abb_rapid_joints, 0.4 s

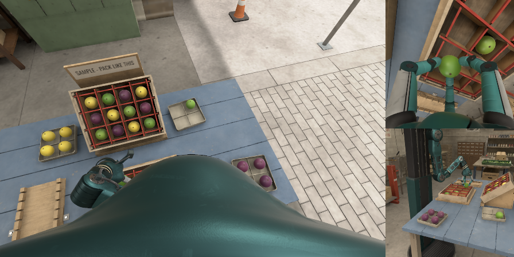R joints -71 0 126 -33 -99 -137, 237 272 111, 1 0 -100, -97 -26 0, 42, tips 0 -28 152, 26 15 152, -26 15 152. Torso joints 773. Base. Camera 94 0 799, 47 -1 -88, -1 -100 0
MoveAbsJ [-71.1,0.3,125.6,-33.2,-99.2,-137.1], vmax, fine, tool0;
g_MoveTo 41.9;
Set_thumb [0.0,-28.5,151.5];
Set_index [25.6,14.8,151.7];
Set_middle [-25.7,14.8,151.6];
Set_torso [773.1];
Set_base [0.0,0.0,0.0];

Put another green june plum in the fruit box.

MoveAbsJ [-71.2,-2.5,119.7,-32.5,-91.8,-132.0], vmax, fine, tool0;
g_MoveTo 27.1;
Set_thumb [0.0,-13.8,145.8];
Set_index [6.6,3.9,142.9];
Set_middle [-6.7,4.0,142.8];
